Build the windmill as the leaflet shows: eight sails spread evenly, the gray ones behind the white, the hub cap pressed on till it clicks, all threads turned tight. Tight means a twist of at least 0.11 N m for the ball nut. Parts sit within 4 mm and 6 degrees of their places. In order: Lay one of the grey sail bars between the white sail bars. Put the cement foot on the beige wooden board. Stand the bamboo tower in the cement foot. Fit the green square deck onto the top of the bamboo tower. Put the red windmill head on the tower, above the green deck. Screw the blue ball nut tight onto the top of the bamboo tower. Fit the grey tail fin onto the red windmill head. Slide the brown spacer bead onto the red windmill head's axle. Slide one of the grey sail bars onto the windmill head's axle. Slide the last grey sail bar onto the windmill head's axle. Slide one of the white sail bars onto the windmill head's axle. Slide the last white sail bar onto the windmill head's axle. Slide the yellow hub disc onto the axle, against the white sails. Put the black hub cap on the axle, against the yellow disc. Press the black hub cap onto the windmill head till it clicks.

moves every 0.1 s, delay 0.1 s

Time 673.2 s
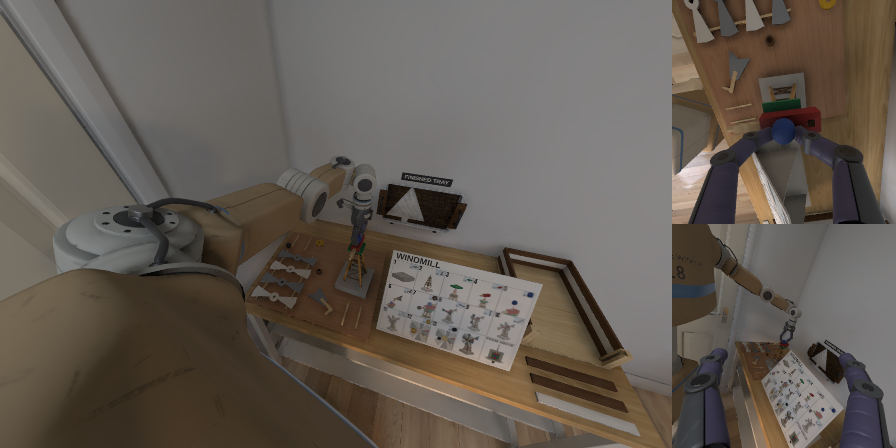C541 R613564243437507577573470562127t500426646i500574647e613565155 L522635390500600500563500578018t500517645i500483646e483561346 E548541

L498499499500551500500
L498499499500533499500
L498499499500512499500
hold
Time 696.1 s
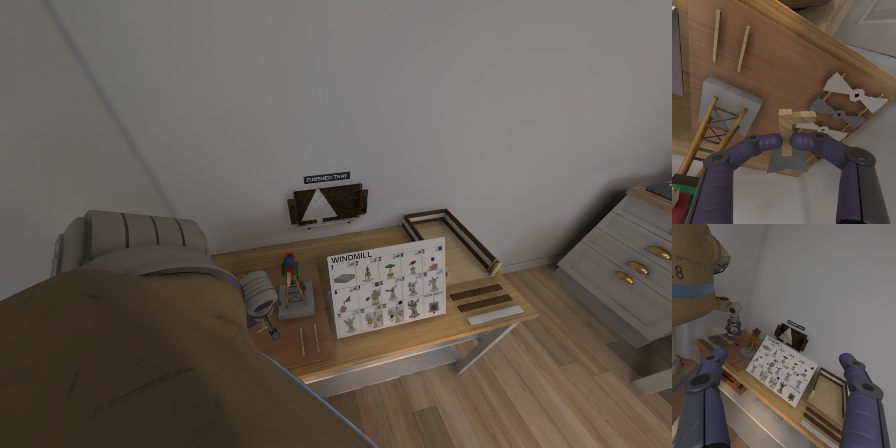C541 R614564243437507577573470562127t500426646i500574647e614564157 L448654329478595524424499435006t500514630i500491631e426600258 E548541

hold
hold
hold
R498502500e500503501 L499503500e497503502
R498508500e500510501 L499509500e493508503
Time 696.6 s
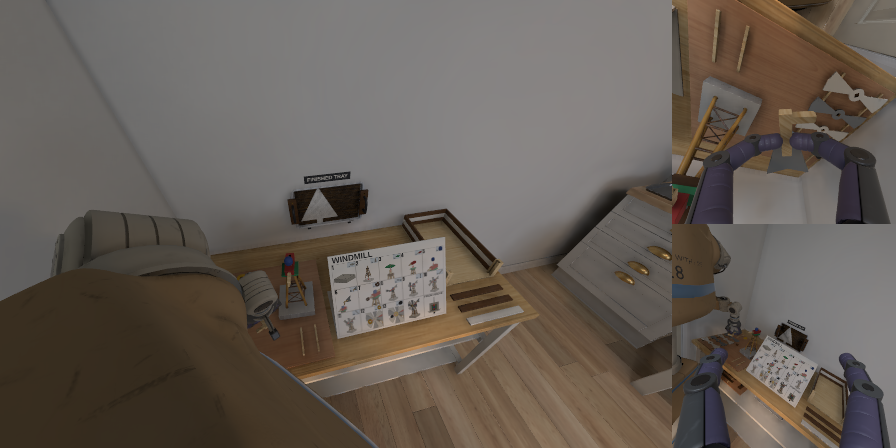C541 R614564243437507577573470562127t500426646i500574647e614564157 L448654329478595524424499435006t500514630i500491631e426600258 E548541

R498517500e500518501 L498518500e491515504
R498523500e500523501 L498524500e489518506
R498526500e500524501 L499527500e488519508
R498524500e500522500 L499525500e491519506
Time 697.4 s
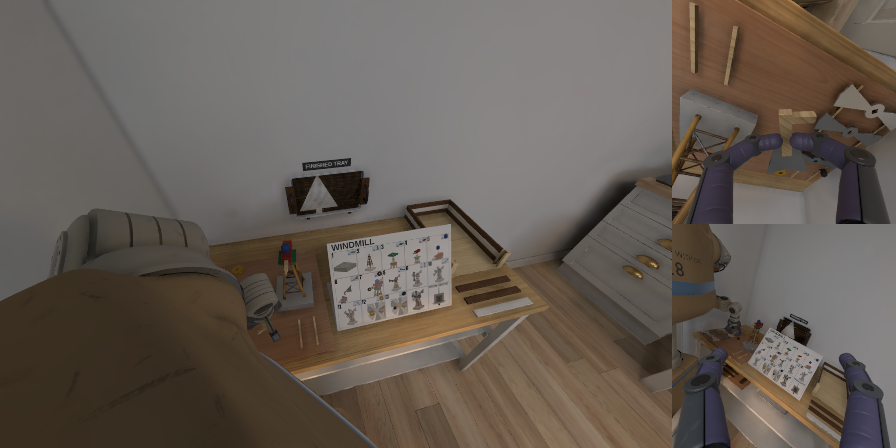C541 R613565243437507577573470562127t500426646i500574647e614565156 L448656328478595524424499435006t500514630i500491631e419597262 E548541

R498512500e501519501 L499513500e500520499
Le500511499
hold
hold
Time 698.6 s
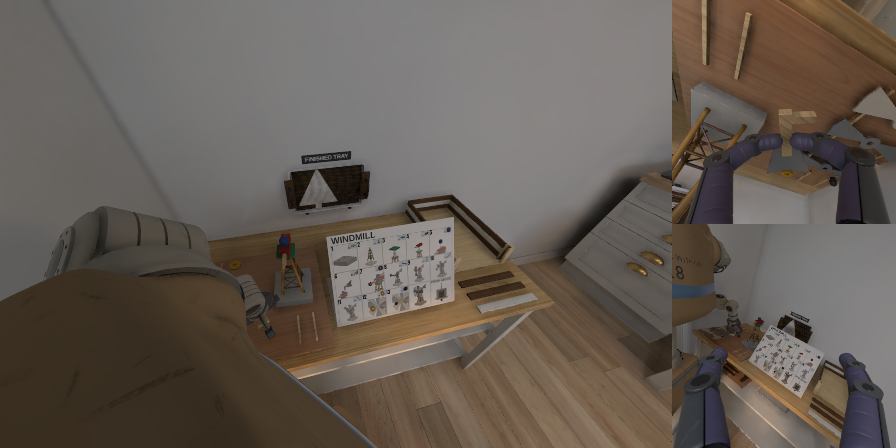C541 R613564243437507577573470562127t500426646i500574647e614565156 L448651334494591541426523437006t500514630i500491631e416592254 E548541

L491486538521502479500e487485491
L490484544521503478500
L489482550521504477500
L488479555520505477500
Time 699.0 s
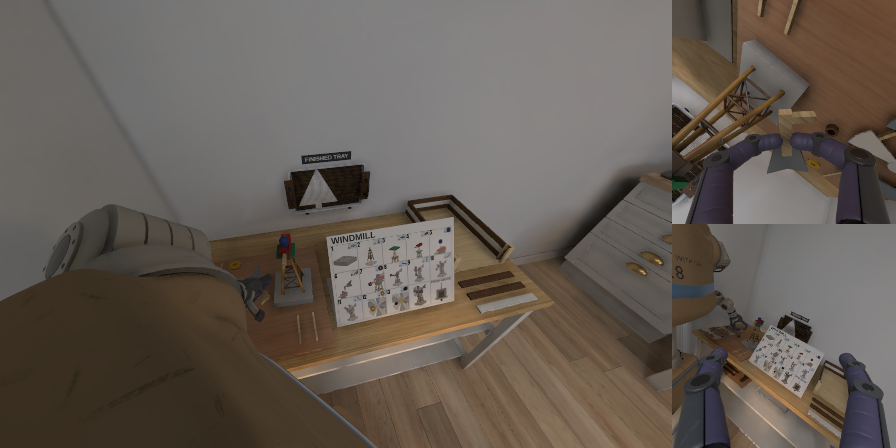C541 R613564243437507577573470562127t500426646i500574647e614565157 L445645353521573565437561452006t500514630i500491631e410587254 E548541

L489475557519507476500
L492470558518508476500
L496465557517508476500
L501459550516509476500t500492496i500516489
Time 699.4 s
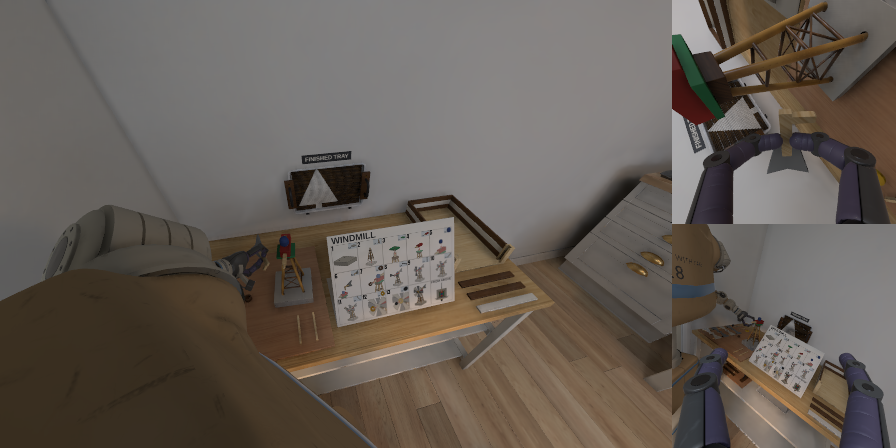C541 R613564243437507577573470562127t500426646i500574647e614565157 L443632377548543576458588477006t500514630i500491631e404588270 E548541

L508453541514511476500
L517448527511514477500
L525445512509516478500
L532449495506519482500
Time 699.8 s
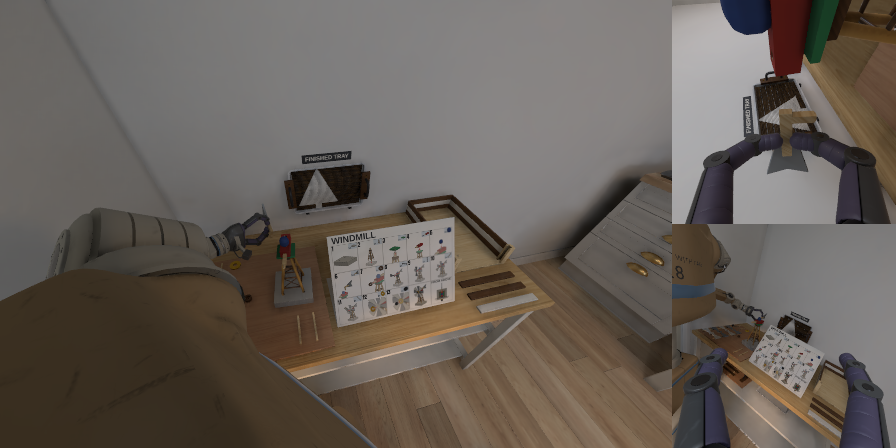C541 R613564243437507577573470562127t500426646i500574647e614565156 L451611389572511569488599497006t500514630i500491631e403588285 E548541

L533461484503521487500
L525482483500521492500
L515501487499518497500
L505512494499511500500
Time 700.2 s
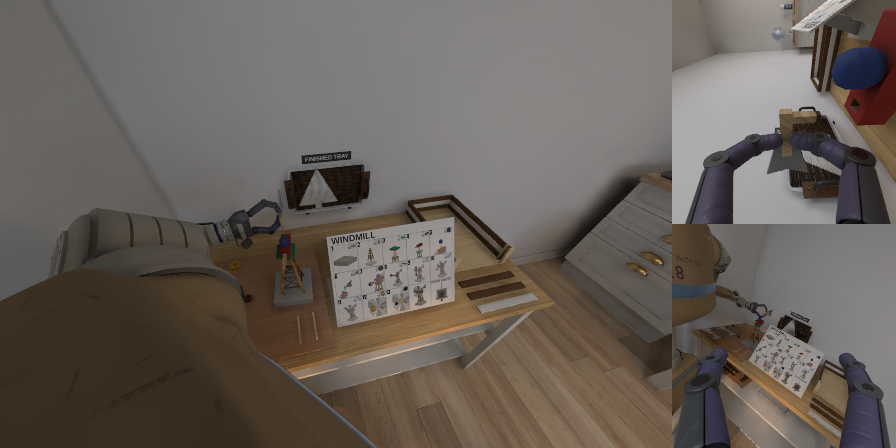C541 R613564243437507577573470562127t500426646i500574647e614565156 L462602382588500547500600500006t500514630i500491631e400584294 E548541

L501514498
L500509499
hold
hold
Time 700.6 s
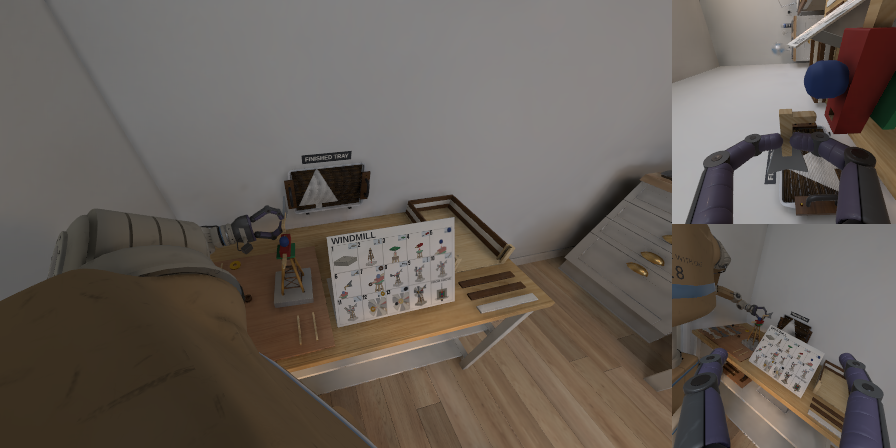C541 R613564243437507577573470562127t500426646i500574647e614565156 L462606382590500543500600499006t500514630i500491631e401584297 E548541

hold
L499499499
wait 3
L499500498499501500500
L500502497499501501500
L500505498499501501500
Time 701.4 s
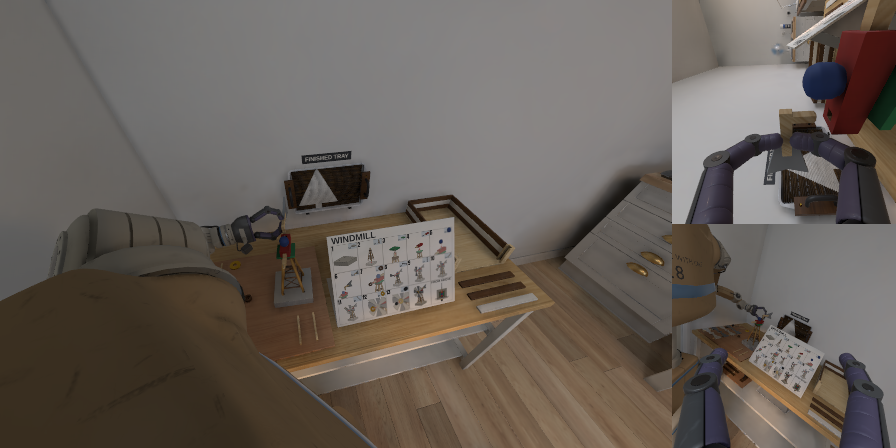C541 R613564243437507577573470562127t500426646i500574647e614565156 L462607381591501543499600498006t500514630i500491631e400583297 E548541

L500506499
L499504499
L499501499500500501500
hold
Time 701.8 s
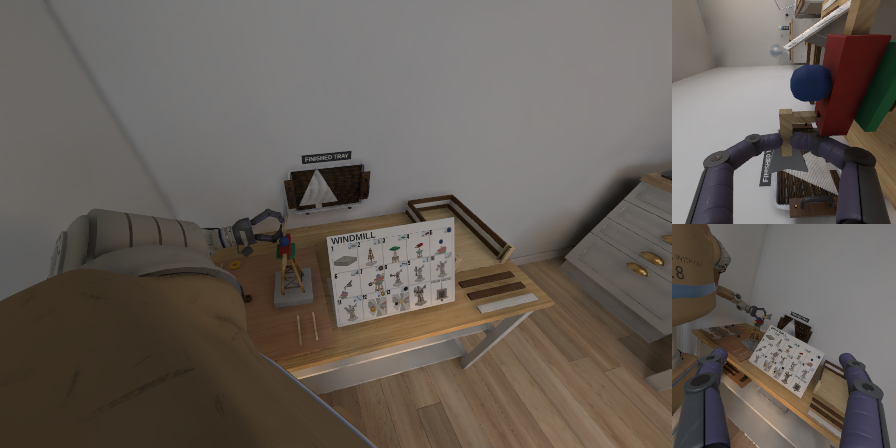C541 R613564243437507577573470562127t500426646i500574647e614565156 L462609381591502542499600498006t500514630i500491631e400583297 E548541

hold
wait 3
L500502499
L501506500
L501510500500500499500
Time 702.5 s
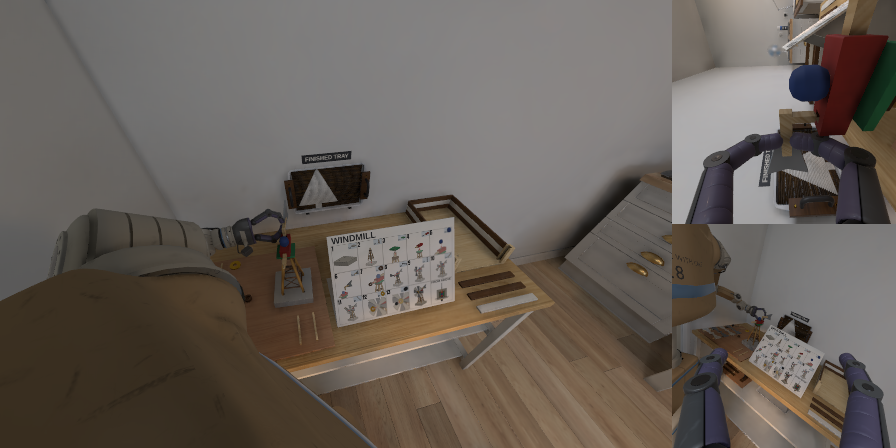C541 R613564243437507577573470562127t500426646i500574647e614565156 L463610381591503542498600498006t500514630i500491631e401583298 E548541

L499511499
L499510499
L500507499
L500503499
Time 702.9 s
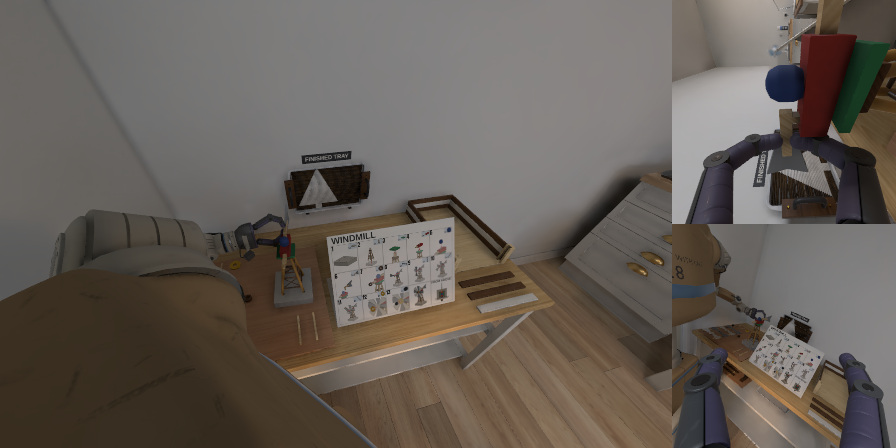C541 R613564243437507577573470562127t500426646i500574647e614565156 L463615382591502542499600498006t500514630i500491631e402584300 E548541

hold
hold
L499501499
L499502499
L499502499
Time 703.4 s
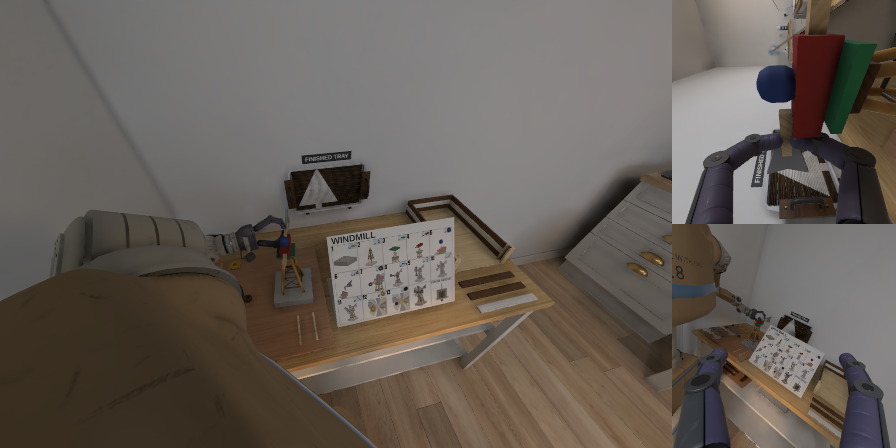C541 R613564243437507577573470562127t500426646i500574647e614565156 L463615382591502542499600498006t500514630i500491631e402584300 E548541

hold
hold
L500500499t500497498i500509494
L500499499t500501500i500501500
Lt500502500i500498500
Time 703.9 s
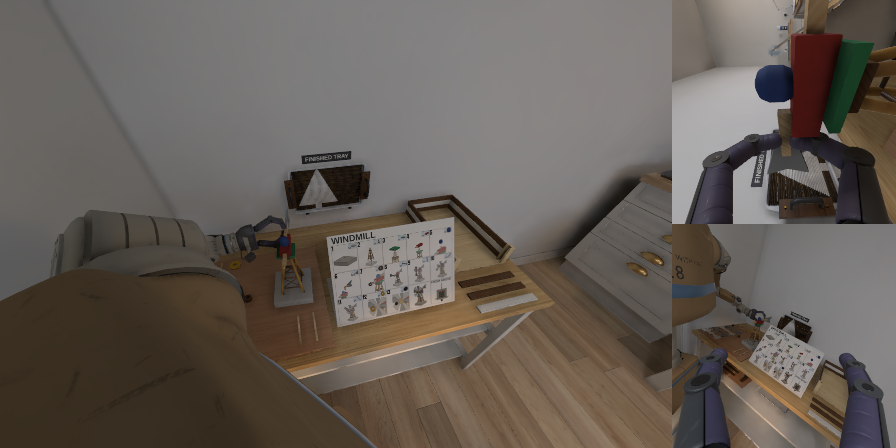C541 R613564243437507577573470562127t500426646i500574647e614565156 L463615382591502542499600498006t500514630i500491631e402584300 E548541

L499499499t500504500i500496500
Lt500510500i500488499
Lt500508500i500487499
Lt500503500i500492499
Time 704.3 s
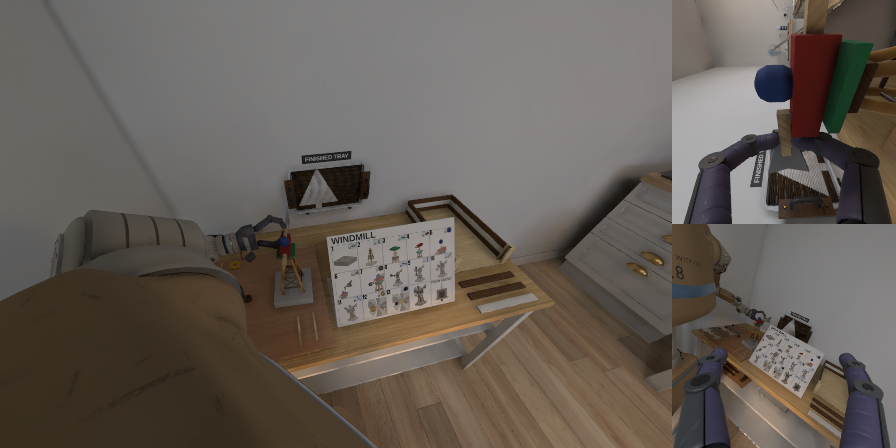C541 R613564243437507577573470562127t500426646i500574647e614565156 L463615382591502542499600498021t500521630i500483631e402584300 E548541

Li500498500
hold
hold
hold
L489498498t500511500i500489500
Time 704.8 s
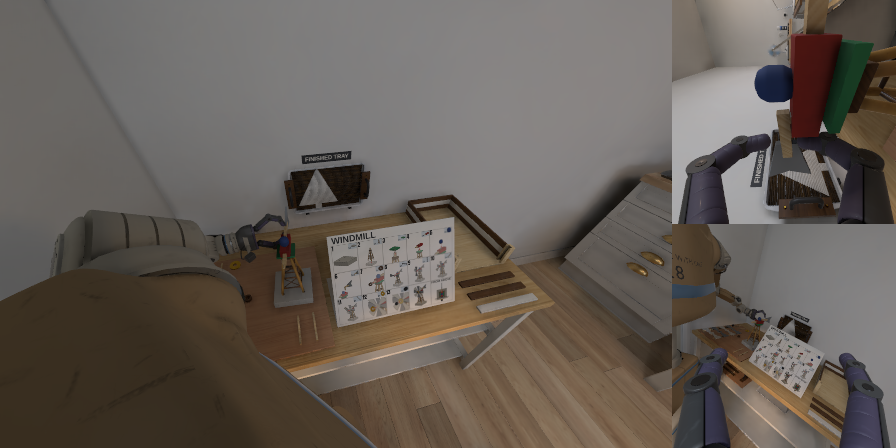C541 R613564243437507577573470562127t500426646i500574647e614565156 L463615382591502542499600498026t500522630i500479631e402584300 E548541

L477498497
L470498496499500500500
L471499496497499501500
L478500497489498502500
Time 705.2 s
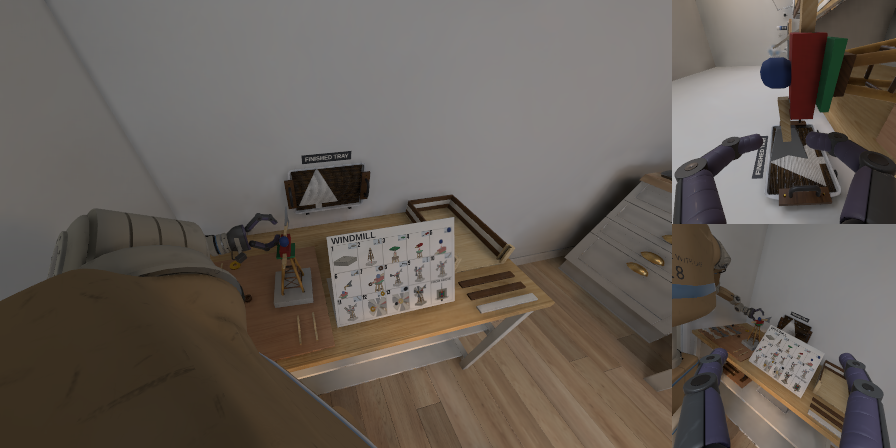C541 R613564243437507577573470562127t500426646i500574647e614565156 L453615381591503542499600496047t500532630i500469631e399580300 E548541

L486500499481496503500
L490503500474496504500
L492506499472496504500
L492510498471496504500
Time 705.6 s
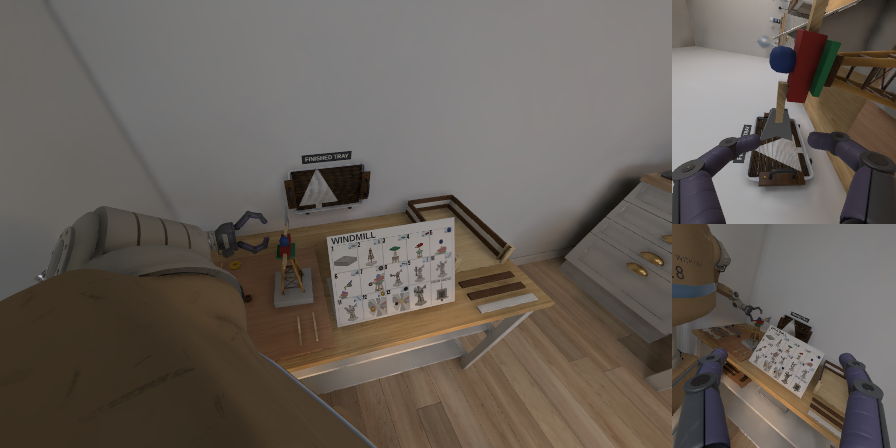C541 R613564243437507577573470562127t500426646i500574647e614565156 L447617381588520543495594467048t500533630i500468631e396576299 E548541

L491514496471496504500
L489518493470496504500
L486522489470496504500
L482526483470495505500
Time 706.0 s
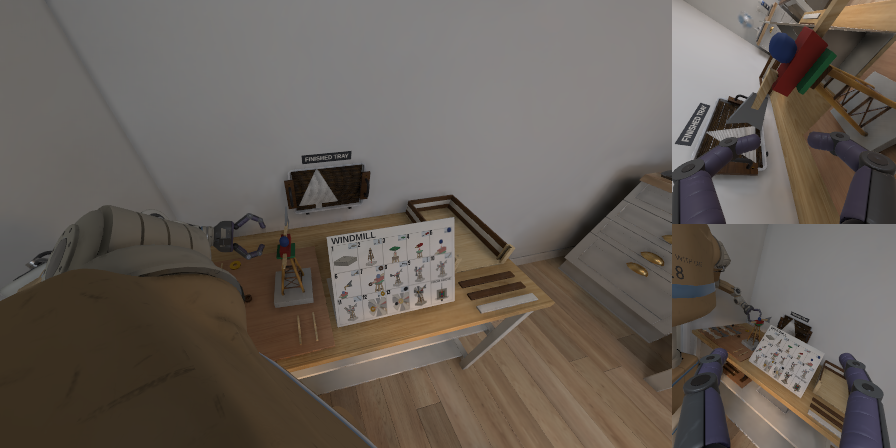C541 R613564243437507577573470562127t500426646i500574647e614565156 L443625378584542535493572431048t500533630i500468631e395571304 E548541

L480529479472495506500
L476534473472494507500
L473539469472492508500
L472542468473489509500
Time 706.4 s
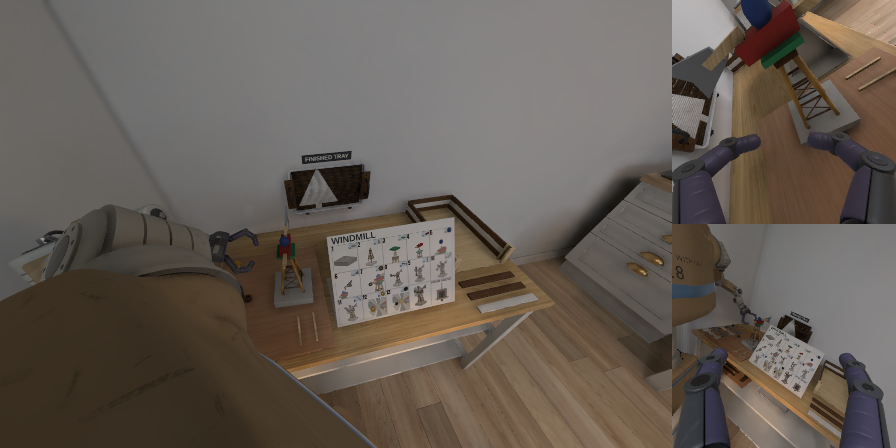C541 R613564243437507577573470562127t500426646i500574647e614565156 L434639369577560521496537407048t500533630i500468631e395568309 E548541

L473543470475486511500
L480538478480485510500
L487534485485486509500
L494528492491490507500
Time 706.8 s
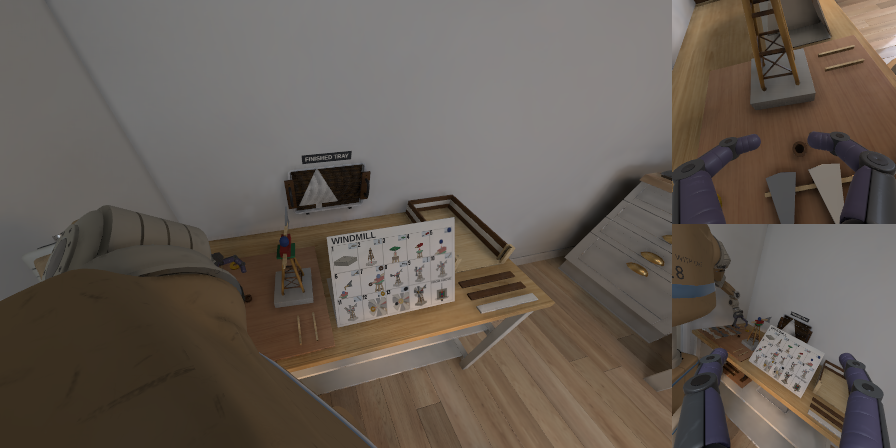C541 R613564243437507577573470562127t500426646i500574647e614565156 L425657358565575512513505401048t500533630i500468631e397572309 E548541

L498521497496495504500
L500512499
hold
hold
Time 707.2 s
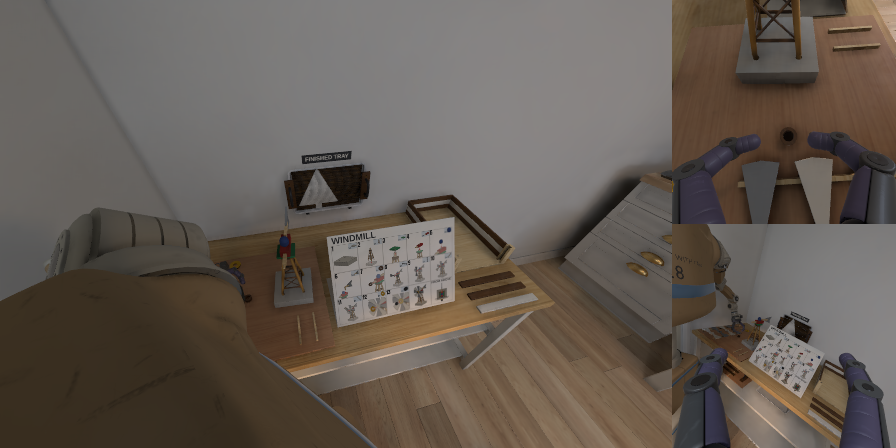C541 R613564243437507577573470562127t500426646i500574647e614565156 L424665357561579512519500402048t500533630i500468631e399575310 E548541

L499498499
hold
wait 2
L503505498t500496500i500505500
L506512497
